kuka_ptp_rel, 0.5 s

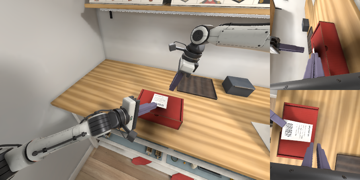R joints 110 32 -117 73 118 -72 -36, 579 -194 131, 6 17 -98, 94 -35 0, 12. L joints 39 31 -65 119 17 -38 -45, 477 -85 104, 57 -75 -33, -35 13 -93, 0. Torso joints 397. Base. Head 0 42. Camera 154 1 493, 74 0 -67, 0 -100 0

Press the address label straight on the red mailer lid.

R: PTP_REL {A1 -1.74, A2 -11.46, A3 -2.77, A4 0.34, A5 -2.66, A6 -1.44, A7 10.96}
L: PTP_REL {A1 -0.86, A2 0.19, A3 -0.07, A4 0.07, A5 -0.82, A6 0.43, A7 0.07}
L: GRIP(0.0)
SET_torso({t1 -0.9})
